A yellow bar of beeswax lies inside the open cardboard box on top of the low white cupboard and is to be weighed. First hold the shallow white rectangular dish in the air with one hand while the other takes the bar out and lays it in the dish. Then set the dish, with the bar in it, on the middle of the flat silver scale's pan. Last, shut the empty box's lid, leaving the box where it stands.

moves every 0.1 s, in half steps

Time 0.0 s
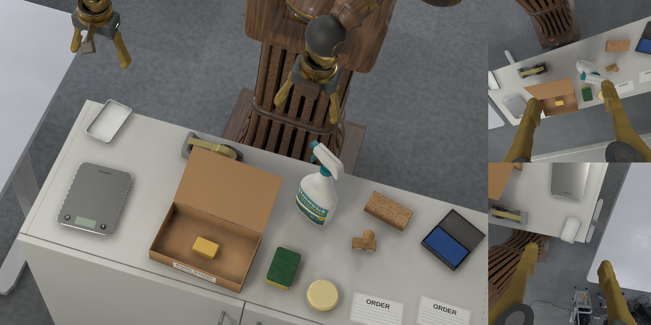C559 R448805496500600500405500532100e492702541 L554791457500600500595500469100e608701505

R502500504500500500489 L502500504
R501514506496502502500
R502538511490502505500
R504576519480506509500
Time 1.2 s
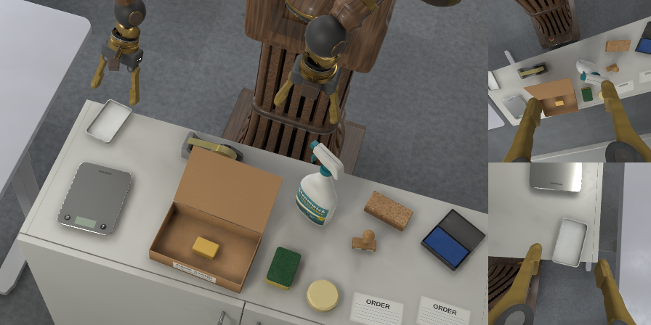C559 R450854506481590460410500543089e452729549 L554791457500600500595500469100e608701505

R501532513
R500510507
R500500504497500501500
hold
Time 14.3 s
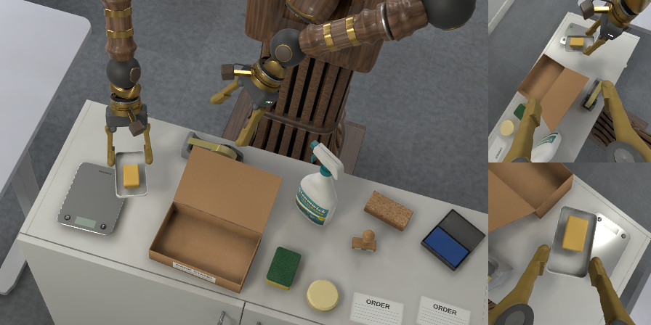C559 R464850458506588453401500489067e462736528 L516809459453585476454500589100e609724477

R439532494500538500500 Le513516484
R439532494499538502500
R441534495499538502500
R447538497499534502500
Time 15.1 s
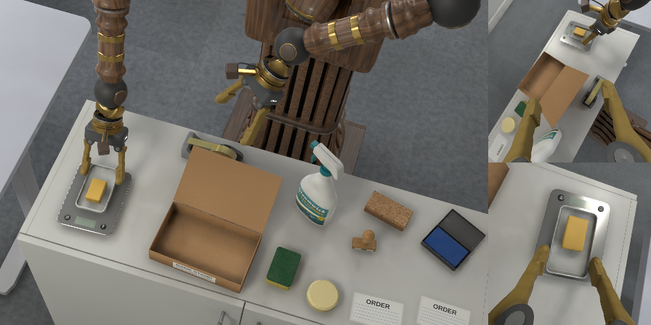C559 R447864456489588454403501525067e463748520 L518809460453585476454500589100e611723477

R498520503499500502513
hold
hold
R501500506
R501496506
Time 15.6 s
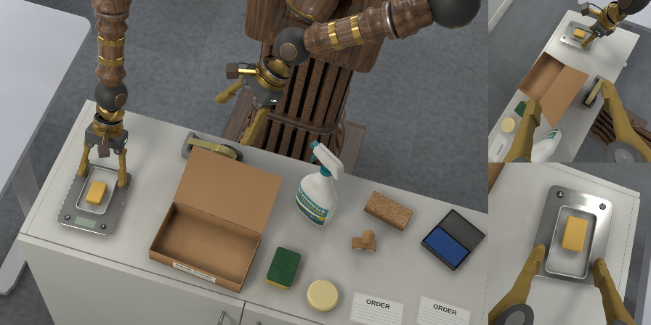C559 R447866455489588454403500524080e463750520 L518808460453585476454500589100e611723477

R503478507499502497500
R508454510500502493500
R523436515501504477500
R540428519503508459460
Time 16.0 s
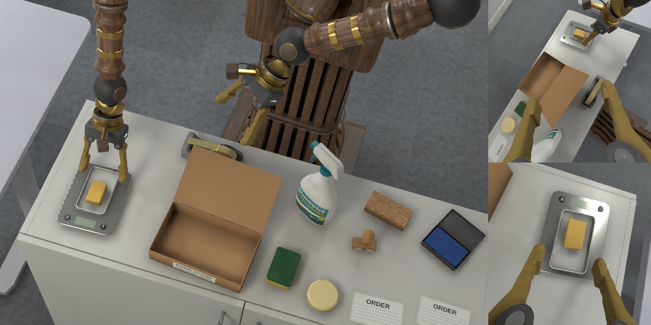C559 R449861457493589454403505526080e462745523 L518809460453585476454500589100e611723477

R552440519505510444460
R559456519507510438460
R562474519506510435471
R563482517505512434500e464556519
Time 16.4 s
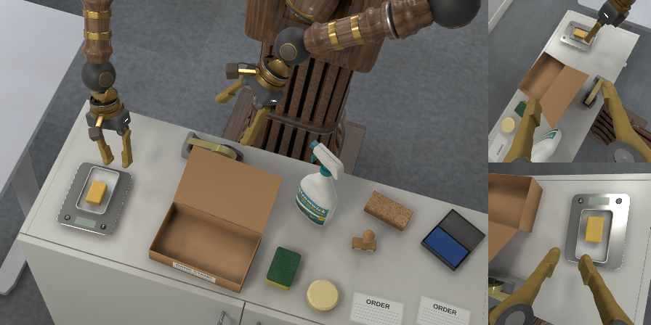C559 R457853459517588456411532531033e454744533 L518809460453585476454500589100e611723477

R560486518505512434500
R560486515504512436500
R560488518505512434500
R560488518505512434500
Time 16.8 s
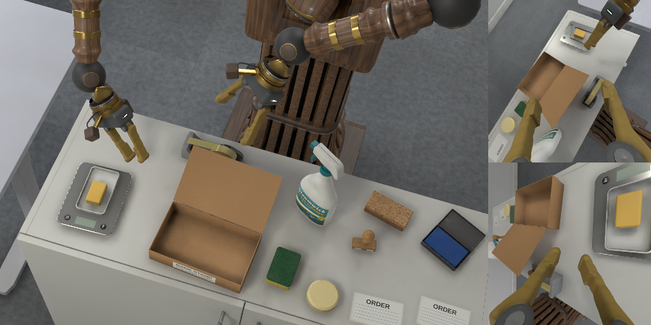C559 R469851461550575456436566539033e447752539 L518808460453585476454500589100e611723477

R558486516505512434500
R558486516504512436500
R558486516504512436500
R556486517504512436500
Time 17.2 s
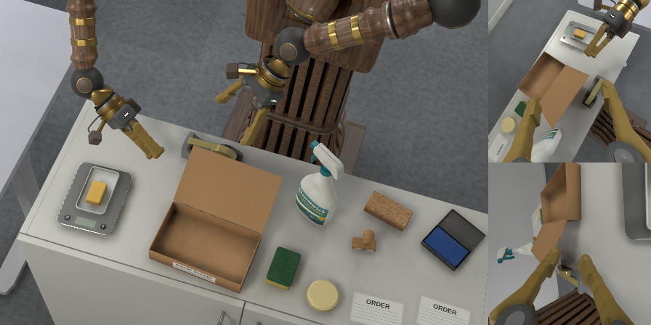C559 R479849464572552454469584545033e443763544 L518808460453585476454500589100e611723477

R554484516505512437500
R554484516504510438500
R546486513504510446500
R536490511502508456500
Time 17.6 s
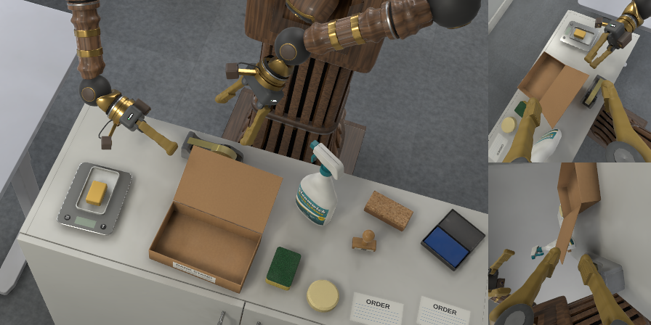C559 R488846466583524450504587548033e442774545 L518808460453585476454500589100e611723477

R521492509501506472500
hold
hold
R502498504
